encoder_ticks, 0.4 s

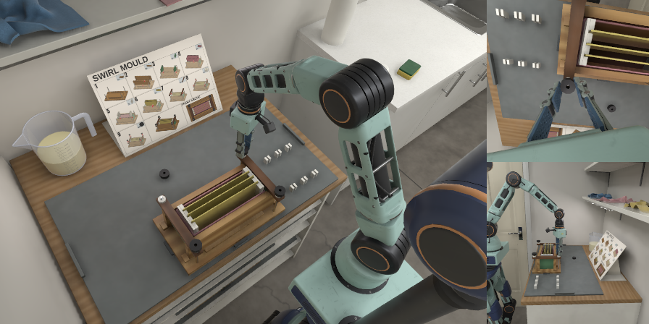R joints -15 26 -18 106 10 50 150, 501 11 168, 0 0 -100, -39 92 0, 30. Torso joints 447. Base. Camera -1 470 1052, 42 -39 -82, -60 -80 8
1874,2349,1849,3248,2166,2615,3753,30,447,0,0,2048

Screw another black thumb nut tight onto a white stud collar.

1872,2336,1848,3255,2164,2608,3823,0,448,0,0,2048
